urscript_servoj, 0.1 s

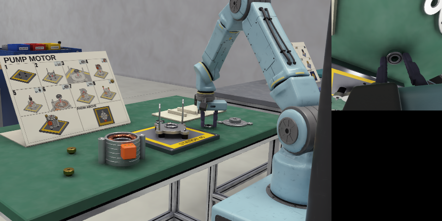R joints 23 36 -1 105 -11 45 9, 525 -200 19, 0 0 -100, -69 -72 0, 33. Torso joints 482. Camera -304 899 382, 66 -71 -23, -73 -69 2
servoj([0.3954, 0.6342, -0.0128, 1.8261, -0.1972, 0.7860, 0.1505])
rq_move(137)
set_torso([0.482])

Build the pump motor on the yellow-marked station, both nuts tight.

servoj([0.3943, 0.6120, -0.0140, 1.8256, -0.2036, 0.8116, 0.1428])
rq_move(254)
